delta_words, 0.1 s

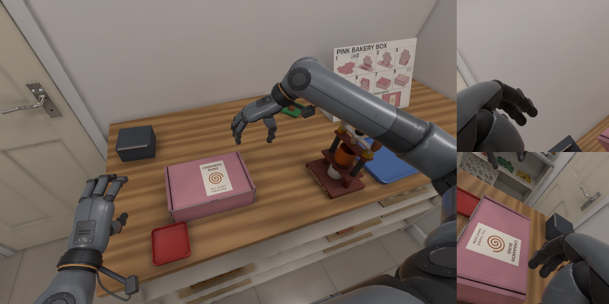R 74 426 449, 0 100 1, -100 0 5, 73, tips 16 2 123, 28 91 125, 6 91 124, -17 92 121. L -249 435 254, -7 62 78, 4 78 -62, 72, tips 17 -2 123, 28 -91 124, 6 -91 124, -17 -91 121. Base. Head -17 47. Camera 1467, 0 73 68, 100 0 0

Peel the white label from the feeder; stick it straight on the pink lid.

done
